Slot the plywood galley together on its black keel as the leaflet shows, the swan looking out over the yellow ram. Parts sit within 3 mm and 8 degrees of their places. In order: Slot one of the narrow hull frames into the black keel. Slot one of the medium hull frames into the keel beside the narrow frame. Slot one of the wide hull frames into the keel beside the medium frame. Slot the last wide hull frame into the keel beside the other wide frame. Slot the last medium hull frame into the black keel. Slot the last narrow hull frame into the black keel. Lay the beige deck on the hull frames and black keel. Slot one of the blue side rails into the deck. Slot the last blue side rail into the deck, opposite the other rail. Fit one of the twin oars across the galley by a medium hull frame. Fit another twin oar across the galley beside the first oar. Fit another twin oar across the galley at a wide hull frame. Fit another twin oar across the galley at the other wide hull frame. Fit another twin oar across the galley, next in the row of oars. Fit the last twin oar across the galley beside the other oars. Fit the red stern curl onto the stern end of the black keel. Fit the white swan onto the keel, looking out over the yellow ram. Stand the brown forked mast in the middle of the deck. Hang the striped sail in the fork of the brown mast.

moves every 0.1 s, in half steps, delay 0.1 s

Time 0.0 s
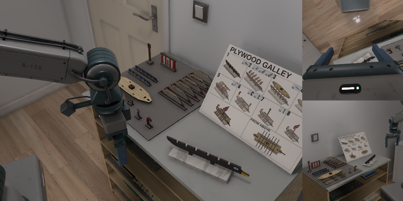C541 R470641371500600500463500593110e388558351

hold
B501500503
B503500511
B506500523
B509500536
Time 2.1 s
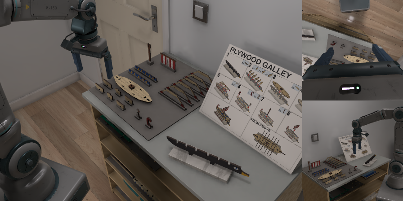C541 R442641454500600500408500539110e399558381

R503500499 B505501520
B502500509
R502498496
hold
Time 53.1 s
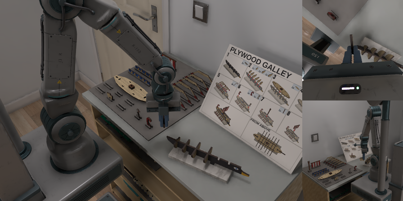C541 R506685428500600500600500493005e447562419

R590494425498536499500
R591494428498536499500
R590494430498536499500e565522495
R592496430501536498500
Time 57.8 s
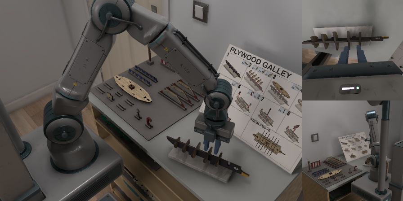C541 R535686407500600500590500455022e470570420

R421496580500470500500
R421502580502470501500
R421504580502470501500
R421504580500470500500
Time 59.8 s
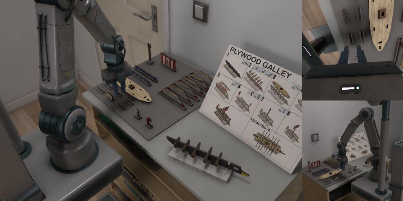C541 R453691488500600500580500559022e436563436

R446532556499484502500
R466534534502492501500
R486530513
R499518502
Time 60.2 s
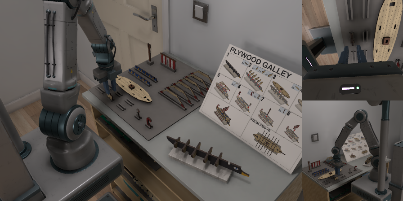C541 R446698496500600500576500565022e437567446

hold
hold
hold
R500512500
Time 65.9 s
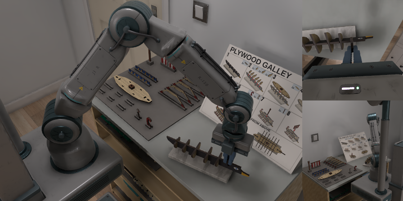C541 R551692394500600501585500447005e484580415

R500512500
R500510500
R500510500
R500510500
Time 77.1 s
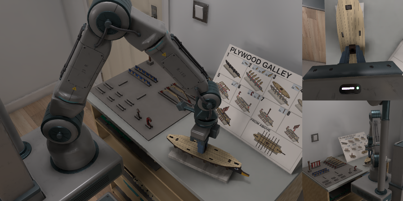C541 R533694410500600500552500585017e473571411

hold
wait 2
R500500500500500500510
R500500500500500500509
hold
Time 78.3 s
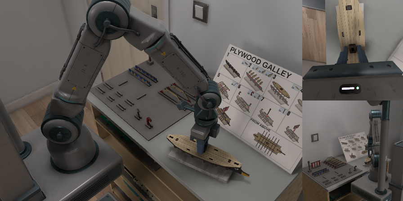C541 R533691410500600500552500585020e470570411

R481468544500502500500
R468480571500504500500
R460490590500506500500
R454500598502508501500
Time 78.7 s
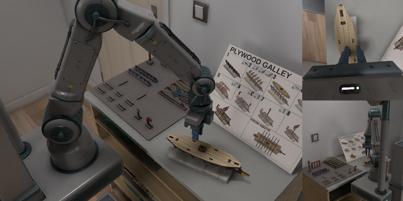C541 R527686423500600500555500584020e464567416

R454504600502508501500
R454506600500506500500
R453506602500506500500
R453506602500508500500e488500528
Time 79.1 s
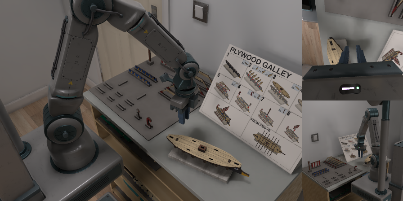C541 R517687443500600500559500581020e459566423

R454508600502508501500
R454508600502508501500
R454508600500506500500
R453506602500506500500
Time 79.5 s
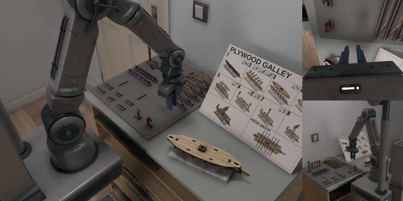C541 R508689464500600500563500578020e458567430

R454506600500508500500
R454506600502508501500
R454508600502508501500
R454508600502506501500
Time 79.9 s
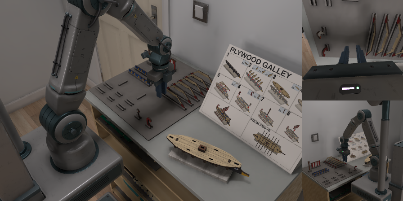C541 R498690485499600500567501574020e456569439

R454506600501506498500
R454506600501508498500
R453506602500508500500
R456508601502508501500
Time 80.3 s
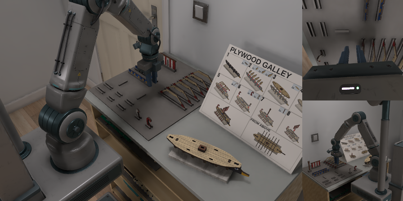C541 R488692505500600500571500570020e454573451

R454508600502506501500
R452512599500506500500
R454516598500506500500e492538560
R462526586500506500500
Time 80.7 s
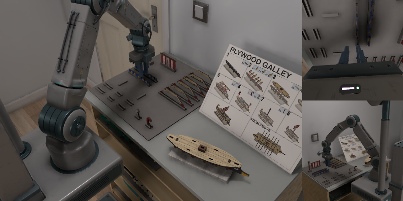C541 R479694526500600499574501567020e452580463

R470534566
R482536538
R493530517
R499516502
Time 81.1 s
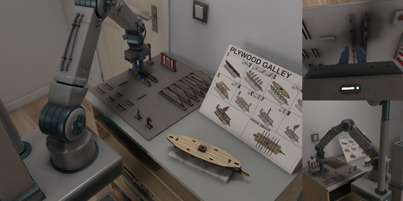C541 R474701535500600499576501566020e451587471

R500506500
hold
hold
R500506500502502501500
R500512500
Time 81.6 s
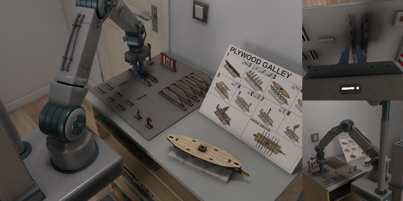C541 R474702535500600500576501566020e451587472

R501516498
R500514500
R500508500
hold
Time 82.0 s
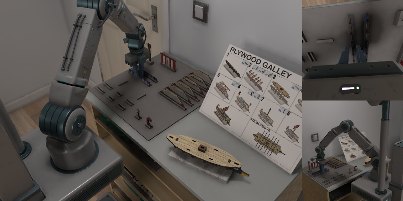C541 R474705535499600500576500565020e452588473

hold
R501500498500500500480
hold
R500500500
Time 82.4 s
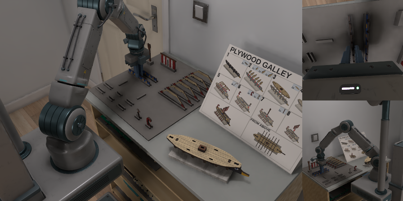C541 R474705535499600500576500565003e452588473

hold
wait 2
R500490500
R500478500
R500470500
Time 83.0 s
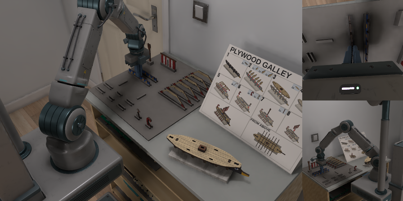C541 R474704535499600500576500565003e452587472

R502468496
R509464480
R515462459500498500500
R525466430500496500500
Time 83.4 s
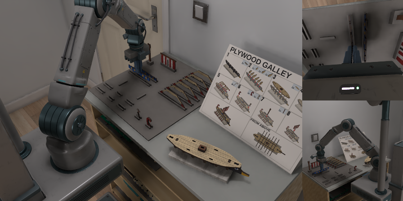C541 R475697533500600500576500565003e451582467

R534474410500494500500
R537482401500494500500
R538486399500492500500
R538488399498492499500
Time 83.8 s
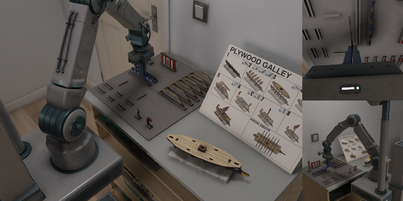C541 R482692515500600501573499568003e452574454

R539488397498492499500
R541490398500494500500
R543490399500494500500
R544490399500492500500
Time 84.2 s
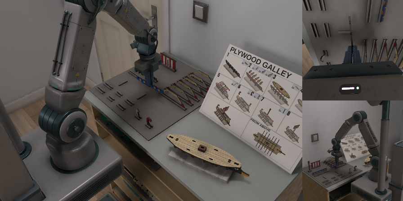C541 R490690494500600501569499572003e452568442

R544488401498492499500
R546488402498492499500e507486447
R547490403500494500500
R552490402500494500500
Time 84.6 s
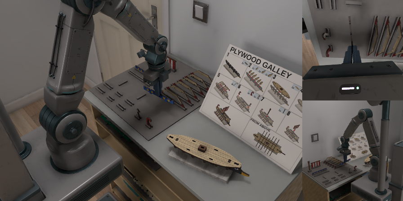C541 R500687474500600501565499576003e454565430

R552490402500492500500
R553488405500492500500
R555488406500492500500
R557490407498494499500
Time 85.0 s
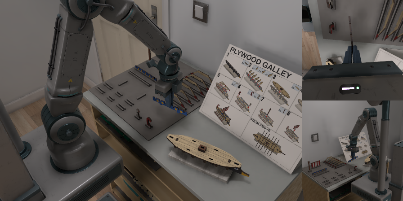C541 R510685454500600502561498579003e455564423

R558490409498494499500
R558490409500492500500
R560490408500492500500
R560494408500492500500
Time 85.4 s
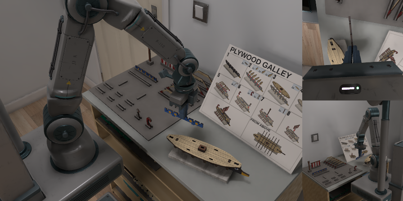C541 R522683435500600502557498582003e460565418

R560498410499494497500
R551510420499496497500
R542520437500496500500
R524528463
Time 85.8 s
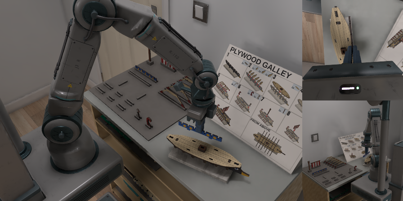C541 R534684418501600502553498585003e467569413

R511528485
R502516496
R500506500
hold
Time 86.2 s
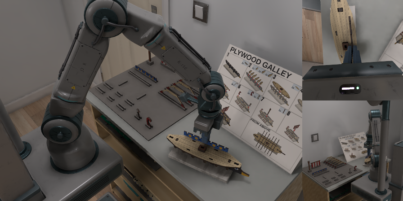C541 R536688414500600502552498585003e471570412

hold
R499500502
R499504502
R500506500
R500510500
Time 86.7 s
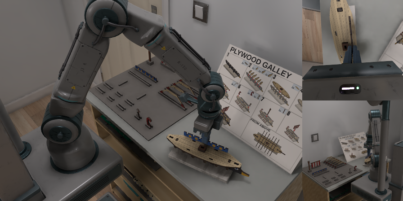C541 R536689414500600502553498585003e471570412

R500510500
R500510500
R500510500
hold
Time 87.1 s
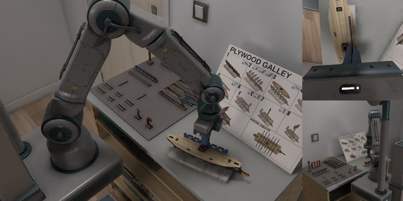C541 R536691414500600502553498585003e472571413

hold
hold
hold
R500500500500500500510
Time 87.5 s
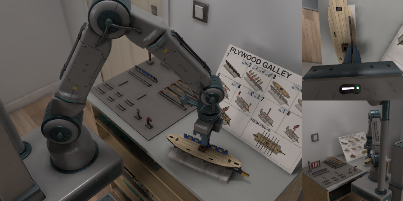C541 R536691414500600502553498585003e473571413

hold
hold
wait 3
R500488500
R498476504500500500507
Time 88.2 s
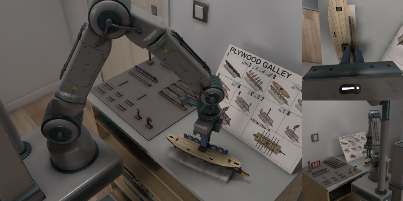C541 R536691414500600502553498585013e472571413

R491468520
R481470544500502500500
R470480572500504500500
R461492592500506500500
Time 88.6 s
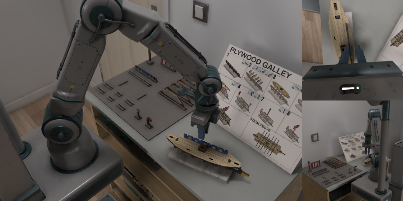C541 R533685422500600502554498584020e466568415

R459502602500506500500
R459506602500506500500
R457506601500508500500
R457508601500508500500
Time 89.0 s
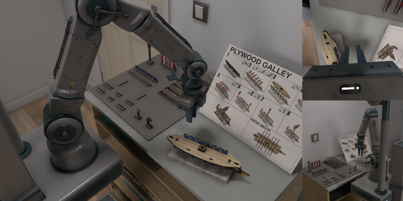C541 R524686443501600502558498582020e462567423

R457508603500508500500
R457510603500506500500
R457508601500506500500e496506535
R457508601502508501500
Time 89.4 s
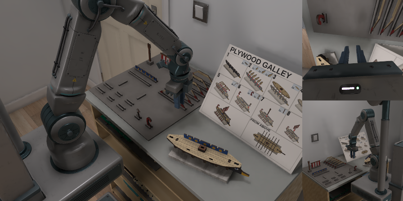C541 R515688464501600501562499579020e460568431

R459508602501508503500
R457510603499508502500
R457508603500506500500
R457508601500506500500
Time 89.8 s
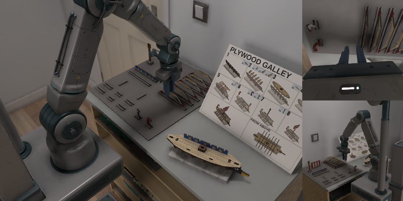C541 R506689486500600501566500575020e459571441

R458508600500508500500
R457508601500508500500
R457508601500508500500
R457508601500506500500
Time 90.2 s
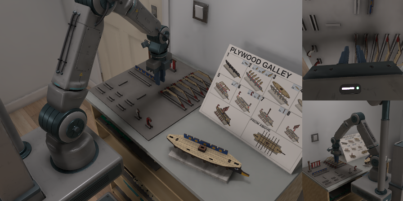C541 R497691506500600500570500571020e457575453

R459508602502506501500
R457508601502508501500
R457512601500508500500
R459518598500506500500
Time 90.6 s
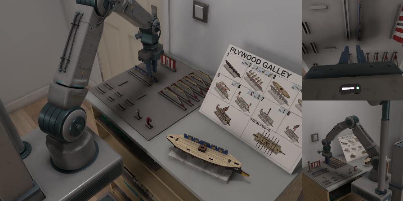C541 R488693527500600500574500567020e454582465

R464528587500504500500e495546554
R471534568501504498500
R483536541
R493530517
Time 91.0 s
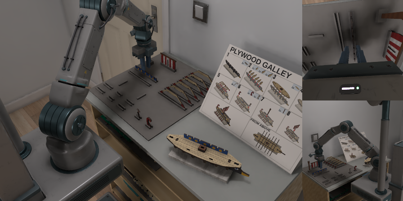C541 R482699542500600499576500565020e453591475

R499518502502500501500
hold
hold
hold
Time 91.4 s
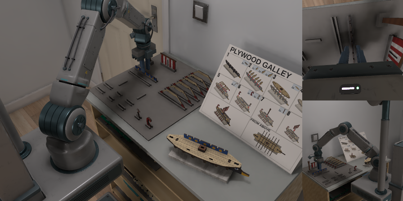C541 R482702542500600500576500565020e454592476

R501512498
R501522498
R500518500
hold
R500500500
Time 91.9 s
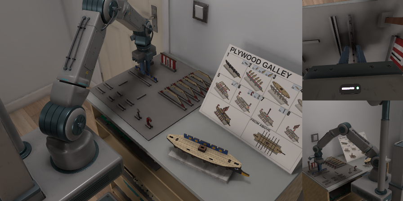C541 R482705542500600500576500565020e454594477

R500500500500500500480
hold
hold
hold
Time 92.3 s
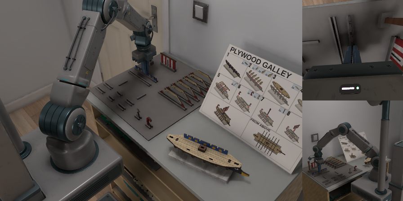C541 R482705542500600500576500565003e454594477

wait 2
R501490498
R501480498
R500470500
R501466498
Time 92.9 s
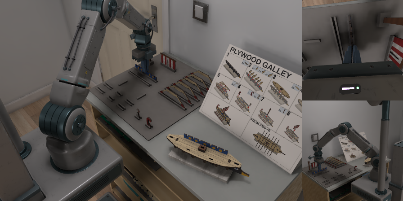C541 R482701542500600500576500565003e453592476

R505456489
R510446472
R520444443499496502500
R528454418499494502500
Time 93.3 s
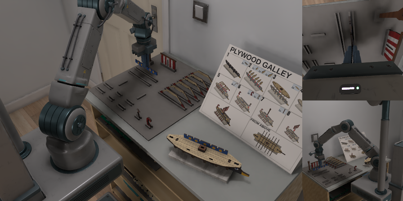C541 R484691536500600500575500566003e453585469

R535468402500494500500
R537480396500494500500
R536486394498494499500
R538490394497494501500
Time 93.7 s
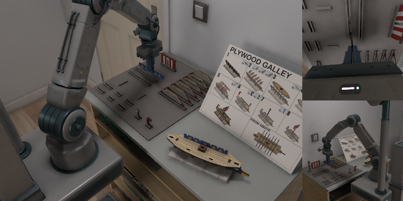C541 R492686516500600500572500569003e453575455

R537490396499492502500
R535490395499492502500
R536488394498494499500
R536488394498494499500
